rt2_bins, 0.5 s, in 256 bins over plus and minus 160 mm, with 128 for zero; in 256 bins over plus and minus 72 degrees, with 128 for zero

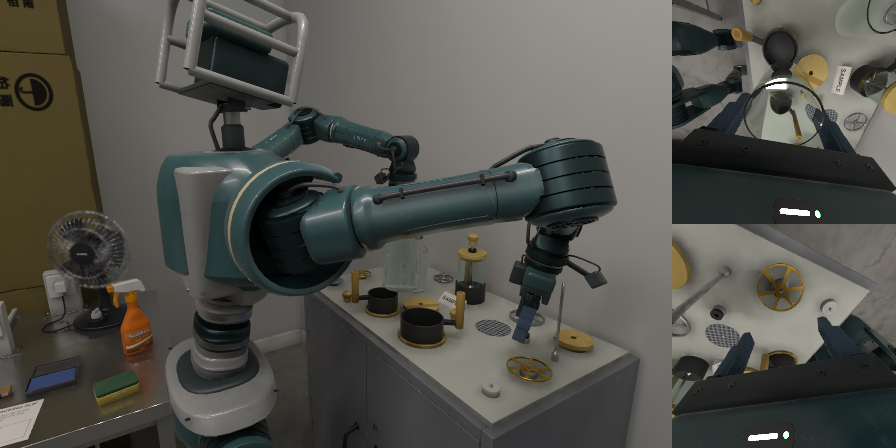R 489 -250 117, -12 18 -98, -83 -56 0, 89. L 431 51 231, -1 0 -100, 98 -20 -1, 90. Base. Camera -146 -695 487, 46 86 -23, 88 -48 -2

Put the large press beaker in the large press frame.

0 128 128 128 128 128 128 48 119 59 124 128 128 128 70 128 128 128
